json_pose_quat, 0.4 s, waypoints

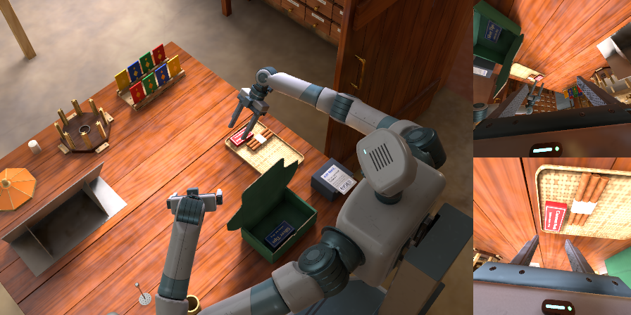R 775 -187 79, 9 61 -79, -99 16 0, 69. L 558 228 355, 46 -46 -76, 71 71 0, 128. Base. Camera -173 739 1848, 41 -39 -83, -75 -66 -6
{"right": {"position": [0.775, -0.187, 0.079], "rotation": [0.247, -0.614, 0.719, 0.214], "gripper": 0.069}, "left": {"position": [0.558, 0.228, 0.355], "rotation": [0.317, 0.358, 0.868, -0.132], "gripper": 0.128}, "base": [0.000, 0.000, 0.000]}

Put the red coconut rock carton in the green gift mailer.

{"right": {"position": [0.777, -0.181, 0.030], "rotation": [0.247, -0.613, 0.719, 0.214]}, "left": {"position": [0.558, 0.228, 0.354]}}
